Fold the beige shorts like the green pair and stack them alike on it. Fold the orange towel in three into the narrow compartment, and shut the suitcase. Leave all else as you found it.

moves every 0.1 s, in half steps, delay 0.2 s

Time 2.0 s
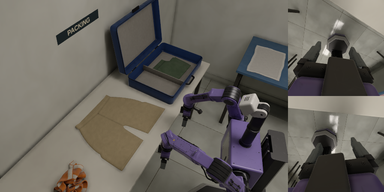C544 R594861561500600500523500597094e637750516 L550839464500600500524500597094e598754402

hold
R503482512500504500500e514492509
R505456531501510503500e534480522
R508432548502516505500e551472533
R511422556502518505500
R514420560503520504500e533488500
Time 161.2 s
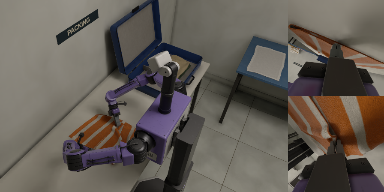C544 R474877558526582449461557572006e533793601 L436877501551576540420526553002e436779424

R498504504
hold
hold
hold
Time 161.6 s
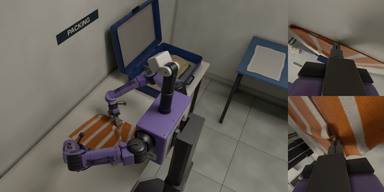C544 R474878559527582449461557572006e532794601 L436877501551576540420526553002e436779424

R508484502501488503500 L507482494
R518466504502476505500 L516466490
R524450505502464510500 L522450486
R527446504502462510500e514472518 L525448485
R527444504502462510500e517476517 L525446485498500499500
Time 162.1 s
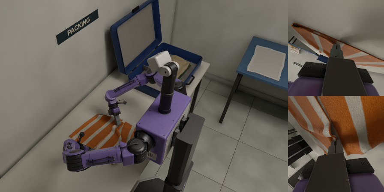C544 R476874559530583453452556568006e533791603 L438873500551576540419526553002e436775421

R526446506501462507500 L523448484
R526446506500460509500 L523448484
R528446502500462509500 L525448485500500500500e513472458
R540442490504474511500 L534444479e518468451
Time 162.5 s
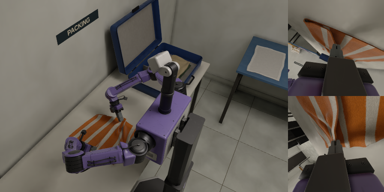C544 R481864560535585461435552556005e536786605 L442864497551576540419526553002e438768415

R554440474507486512500 L547440471e524466445
R563438463510496516500 L556438465e530464437
R567436461510498516500 L561434464
R567436461510500516500 L559436464
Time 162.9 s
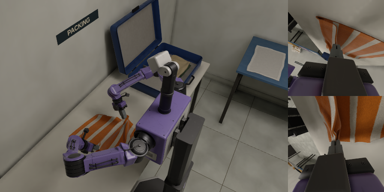C544 R487856557533589468426546549005e540782608 L448855494550576541419525553002e440764408

R567440461509500513500e555470519 L556442465
R559454464507500510500e545486512 L552456469497500496500
R553472467e535492510 L547472471498500495500
R547484471e521498503 L543484474496500494500
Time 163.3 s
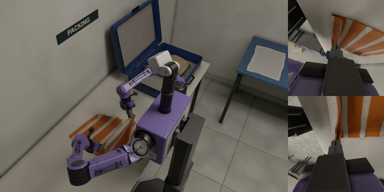C544 R500844550524594474421534552005e553774613 L459844487550576541419525553002e448759394

R546492473e522494506 L541492473496500494500
R544492472e520498505 L541490475496500494500
R543492474 L538490476496500494500
R532494479 L528494482
